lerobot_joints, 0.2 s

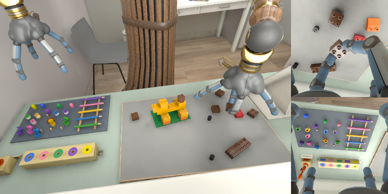R joints 36 43 -88 100 43 -98 -30, 585 -39 269, 0 0 -100, 0 100 0, 195, tips 0 -110 179, 109 0 179, 0 109 179, -109 0 179. L joints -58 -51 62 92 47 -69 0, 295 658 100, 0 0 -100, -98 -21 0, 25, tips 0 22 178, 138 0 164, 0 -22 179, -139 0 163. Torso joints 612. Base. Camera 807 642 595, -55 -45 -71, -56 82 -9
{"right_j1.pos": 35.6, "right_j2.pos": 42.7, "right_j3.pos": -88.2, "right_j4.pos": 100.0, "right_j5.pos": 43.3, "right_j6.pos": -98.5, "right_j7.pos": -30.0, "right_grip.pos": 100, "right_thumb_x.pos": 0.0, "right_thumb_y.pos": -109.6, "right_thumb_z.pos": 178.9, "right_index_x.pos": 109.4, "right_index_y.pos": 0.0, "right_index_z.pos": 179.0, "right_middle_x.pos": 0.0, "right_middle_y.pos": 109.4, "right_middle_z.pos": 179.0, "right_ring_x.pos": -109.4, "right_ring_y.pos": 0.0, "right_ring_z.pos": 179.0, "left_j1.pos": -57.7, "left_j2.pos": -51.4, "left_j3.pos": 61.8, "left_j4.pos": 91.8, "left_j5.pos": 47.2, "left_j6.pos": -69.4, "left_j7.pos": -0.2, "left_grip.pos": 13, "left_thumb_x.pos": 0.0, "left_thumb_y.pos": 22.4, "left_thumb_z.pos": 178.1, "left_index_x.pos": 138.2, "left_index_y.pos": 0.0, "left_index_z.pos": 164.0, "left_middle_x.pos": 0.1, "left_middle_y.pos": -21.9, "left_middle_z.pos": 178.6, "left_ring_x.pos": -139.3, "left_ring_y.pos": 0.0, "left_ring_z.pos": 162.8, "t1.pos": 611.8, "forward.pos": 0.0, "left.pos": 0.0, "turn_left.pos": 0.0}

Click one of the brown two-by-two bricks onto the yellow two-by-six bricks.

{"right_j1.pos": 35.5, "right_j2.pos": 42.8, "right_j3.pos": -88.2, "right_j4.pos": 99.9, "right_j5.pos": 43.3, "right_j6.pos": -98.4, "right_j7.pos": -30.0, "right_grip.pos": 100, "right_thumb_x.pos": 0.0, "right_thumb_y.pos": -109.6, "right_thumb_z.pos": 178.9, "right_index_x.pos": 109.4, "right_index_y.pos": 0.0, "right_index_z.pos": 179.0, "right_middle_x.pos": 0.0, "right_middle_y.pos": 109.4, "right_middle_z.pos": 179.0, "right_ring_x.pos": -109.4, "right_ring_y.pos": 0.0, "right_ring_z.pos": 179.0, "left_j1.pos": -57.2, "left_j2.pos": -52.7, "left_j3.pos": 62.6, "left_j4.pos": 96.8, "left_j5.pos": 47.6, "left_j6.pos": -72.9, "left_j7.pos": -3.8, "left_grip.pos": 5, "left_thumb_x.pos": 0.0, "left_thumb_y.pos": -2.4, "left_thumb_z.pos": 162.5, "left_index_x.pos": 130.2, "left_index_y.pos": 0.0, "left_index_z.pos": 170.0, "left_middle_x.pos": 0.1, "left_middle_y.pos": 14.6, "left_middle_z.pos": 153.1, "left_ring_x.pos": -131.3, "left_ring_y.pos": 0.0, "left_ring_z.pos": 168.8, "t1.pos": 612.0, "forward.pos": 0.0, "left.pos": -0.1, "turn_left.pos": 0.0}
